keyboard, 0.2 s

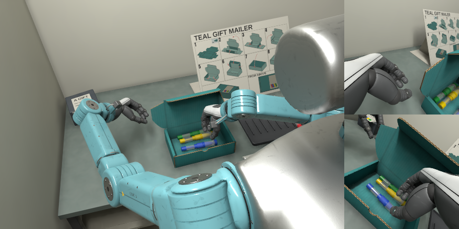R 73 720 702, -15 99 -3, -38 -3 93, 26, tips 15 26 124, 21 67 125, 4 68 125. L -151 702 771, 71 70 1, 3 -2 -100, 14, tips 15 -32 124, 21 -61 126, 4 -61 126. Base. Camera 1666, -5 67 74, 100 7 0

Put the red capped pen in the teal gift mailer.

R> d41 r3 w2 i2 q6 l1 x1 index 0 1 0
